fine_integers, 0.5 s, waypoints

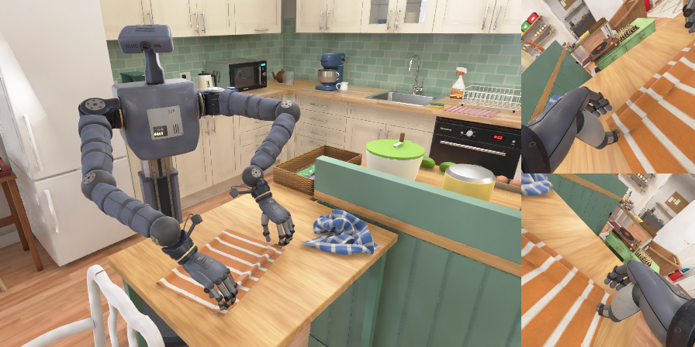R 744 -87 38, 6 12 -99, 82 57 12, 40, tips 15 19 125, 21 74 125, 4 74 125, -13 75 122, -28 77 109. L 611 167 36, 11 -4 -99, -96 -25 -10, 40, tips 16 -19 124, 21 -75 126, 4 -74 125, -12 -75 122, -27 -77 109. Base. Camera 1397 -353 679, -79 47 -40, 52 85 -2
74404,-8695,3764,-14466,-27771,-2128,4007,1515,1910,12450,2107,7413,12533,366,7421,12547,-1266,7477,12176,-2772,7684,10930,61145,16674,3579,-24465,19067,-1727,4019,1555,-1939,12406,2107,-7477,12564,399,-7440,12535,-1244,-7452,12153,-2750,-7672,10939,0,0,0

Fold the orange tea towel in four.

70434,-6184,4418,-14065,-28452,-5999,4036,1507,1922,12450,2105,7444,12610,369,7433,12547,-1286,7504,12213,-2764,7691,10927,61108,11968,4373,-23397,16635,-4059,4008,1547,-1865,12418,2084,-7481,12524,399,-7494,12554,-1277,-7479,12197,-2747,-7677,10936,-5,0,0
